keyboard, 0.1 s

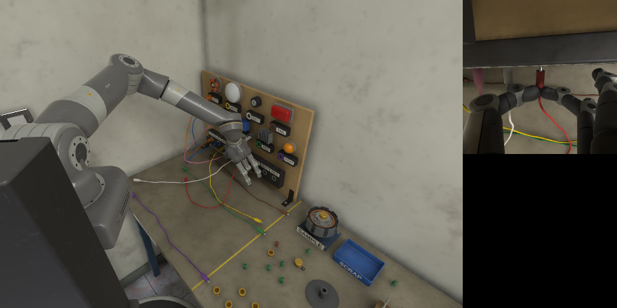R 44 714 918, 16 94 29, 60 14 -79, 0, tips 0 -13 158, 30 97 176, 0 10 161, -30 96 175. Base. Camera 798, 0 58 82, 100 0 0

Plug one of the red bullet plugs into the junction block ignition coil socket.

> d1 r2 thumb 0 1 -1 middle 0 -1 -1
